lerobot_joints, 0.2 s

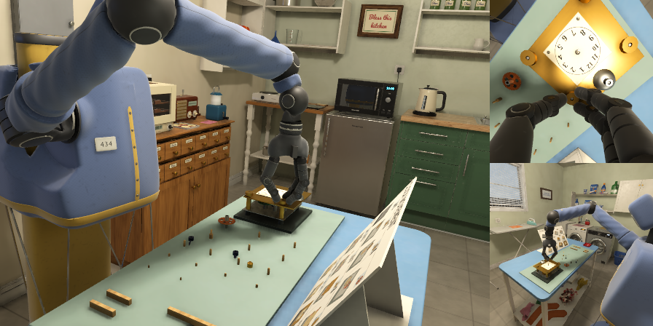R joints 121 8 -104 101 -74 28 135, 670 142 105, 0 0 -100, 66 75 0, 11, tips 0 -19 176, 15 15 178, -15 15 178. Torso joints 454. Base. Camera 1141 -782 472, -53 81 -26, 82 57 8
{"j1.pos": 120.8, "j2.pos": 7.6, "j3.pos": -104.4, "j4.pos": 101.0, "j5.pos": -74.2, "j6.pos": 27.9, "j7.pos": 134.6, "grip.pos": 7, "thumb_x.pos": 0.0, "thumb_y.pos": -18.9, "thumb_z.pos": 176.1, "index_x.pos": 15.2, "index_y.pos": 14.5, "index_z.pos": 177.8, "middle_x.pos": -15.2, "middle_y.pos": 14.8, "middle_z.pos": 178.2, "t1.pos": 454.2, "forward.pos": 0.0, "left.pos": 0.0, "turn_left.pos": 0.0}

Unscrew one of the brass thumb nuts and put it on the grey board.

{"j1.pos": 122.8, "j2.pos": 7.2, "j3.pos": -107.0, "j4.pos": 101.3, "j5.pos": -71.1, "j6.pos": 29.3, "j7.pos": 111.3, "grip.pos": 0, "thumb_x.pos": 0.0, "thumb_y.pos": -11.8, "thumb_z.pos": 173.7, "index_x.pos": 15.2, "index_y.pos": 10.1, "index_z.pos": 176.4, "middle_x.pos": -15.2, "middle_y.pos": 9.3, "middle_z.pos": 176.7, "t1.pos": 453.5, "forward.pos": 0.0, "left.pos": 0.0, "turn_left.pos": 0.0}
